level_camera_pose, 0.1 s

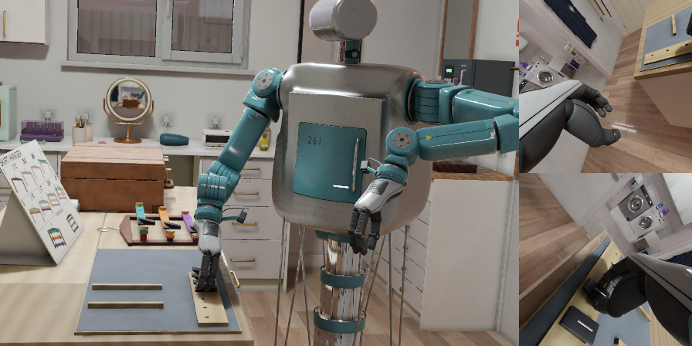R -101 494 1540, -19 98 -3, 14 0 -99, 19, tips 15 29 124, 24 64 125, 6 64 125. L 236 358 1414, 0 100 -1, 59 0 81, 34, tips 15 -22 124, 23 -72 125, 7 -72 125. Base. Camera 530, 1 15 99, 100 -5 0
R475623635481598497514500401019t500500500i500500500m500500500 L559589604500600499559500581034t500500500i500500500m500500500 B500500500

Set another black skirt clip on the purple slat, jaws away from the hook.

R475622635481598497514500401005t501513497i499494498m499494498
